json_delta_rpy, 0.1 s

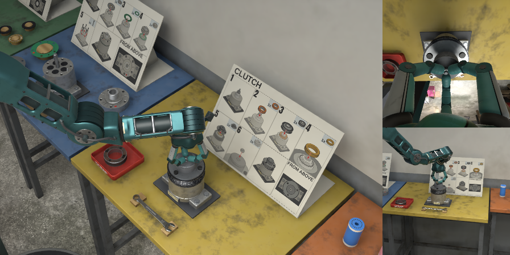R 570 43 969, 0 -1 -100, 8 -100 1, 9, tips 0 -13 136, 11 6 136, -11 7 136. Camera 442 -976 2177, 10 69 -72, 99 -14 0

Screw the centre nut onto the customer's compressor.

{"arm": {"position": {"x": -0.4, "y": 0.2, "z": -0.3}, "rotation": {"roll": -0.1, "pitch": -0.1, "yaw": -11.5}, "grip": 0.00, "index": {"index_x": -1.0, "index_y": -1.0, "index_z": -1.2}, "middle": {"middle_x": 1.5, "middle_y": -1.0, "middle_z": -1.2}}}
